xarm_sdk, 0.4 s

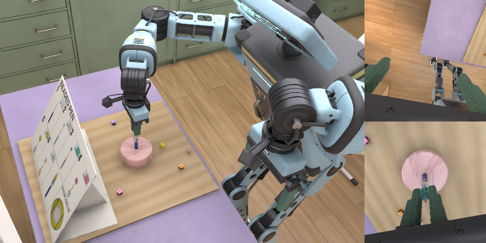R 524 -159 146, 0 1 -100, 0 -100 -1, 13. L 441 351 457, 0 0 -100, 0 -100 0, 110. Base. Camera 839 694 1109, -35 -61 -71, -90 44 6
right.set_servo_cartesian([523.7, -158.7, 145.6, -179.6, -0.1, -0.1])
right.set_gripper_position(101)
left.set_servo_cartesian([440.6, 351.3, 456.9, 180.0, -0.1, 0.0])
left.set_gripper_position(850)
base.move(0.0, 0.0, 0.0)

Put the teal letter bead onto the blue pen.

right.set_servo_cartesian([523.7, -158.7, 125.8, -179.7, -0.6, 0.4])
right.set_gripper_position(1)
base.move(-0.1, -0.1, 0.0)
